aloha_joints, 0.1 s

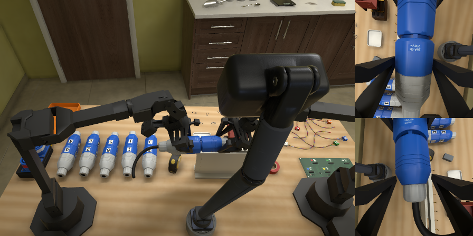R joints 71 -8 103 10 55 158, 171 -67 233, 3 52 -86, 100 -3 1, 60. L joints 73 4 86 5 70 161, 173 36 234, 2 -35 -94, -100 2 -3, 57. Camera -326 113 836, 72 -5 -70, -6 -100 2
[1.283, 0.066, 1.500, 0.081, 1.230, 2.811, 0.86, 1.231, -0.141, 1.800, 0.179, 0.965, 2.765, 0.91]

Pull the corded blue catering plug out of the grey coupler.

[1.283, 0.066, 1.500, 0.081, 1.230, 2.811, 0.70, 1.231, -0.141, 1.800, 0.179, 0.965, 2.765, 1.00]
